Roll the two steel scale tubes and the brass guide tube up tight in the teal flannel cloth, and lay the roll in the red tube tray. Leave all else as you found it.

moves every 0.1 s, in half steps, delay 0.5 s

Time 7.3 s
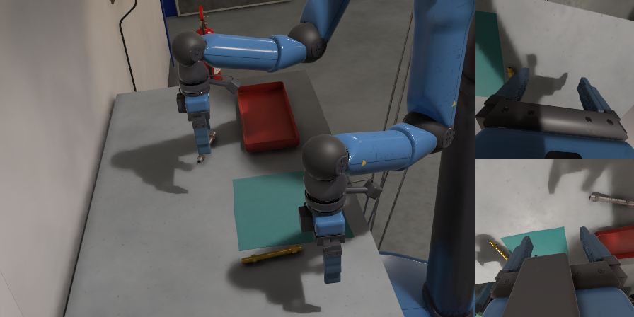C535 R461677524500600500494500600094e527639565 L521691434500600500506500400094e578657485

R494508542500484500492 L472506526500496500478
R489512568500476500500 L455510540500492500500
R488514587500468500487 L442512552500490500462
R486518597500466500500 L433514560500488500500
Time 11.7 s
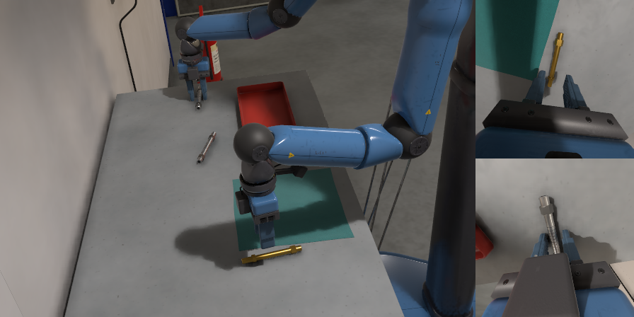C535 R446712644500600500400500500030e518635615 L493697459501600500523500403036e567656482

hold
hold
hold
hold
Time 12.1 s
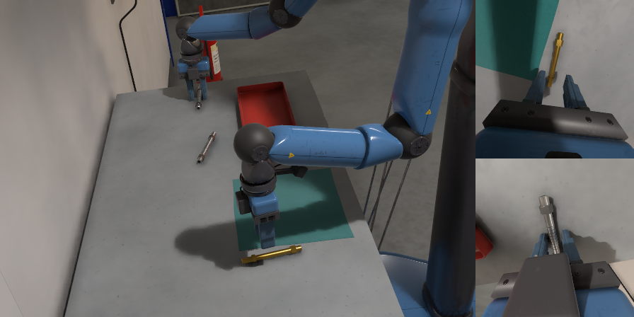C535 R446712644500600500400500500028e518635615 L493697459501600500523500403036e567656482

R500480500
R501458496
R508440482
R520432460
R533454435501500498500
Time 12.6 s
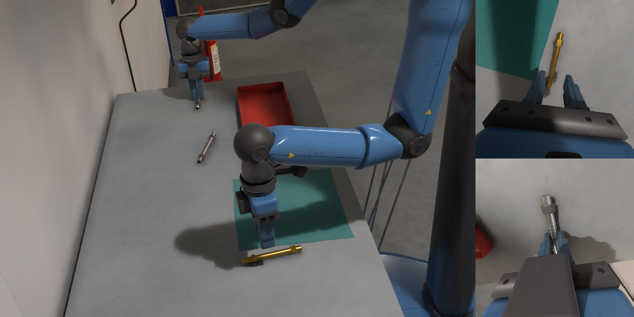C535 R446712644500600500400500500014e518635615 L493697459501600500523500403036e567656482

R543482417
R545498410
R546502408498498499500
R546502408
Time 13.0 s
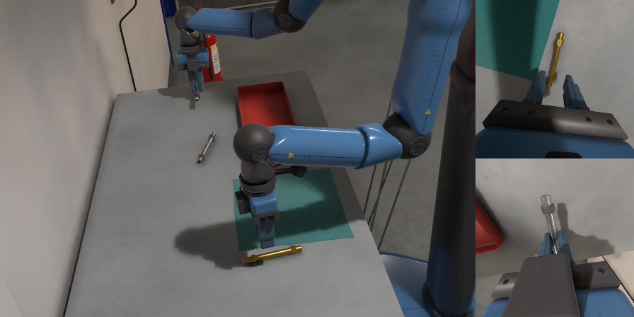C535 R448700640499600500400499500014e523640612 L493697460501600500523500403036e567656482

R546502408
R546502408
R544502407500498500500
R544502407
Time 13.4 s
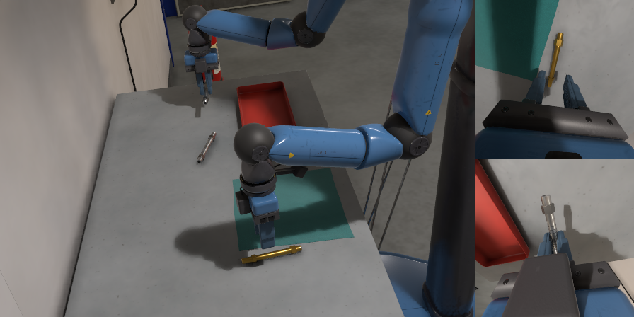C535 R457698620500600500400500499014e535648602 L493697459501600500523500403036e567656482

R546502408
R546502408
R546502408498498499500
R545502410
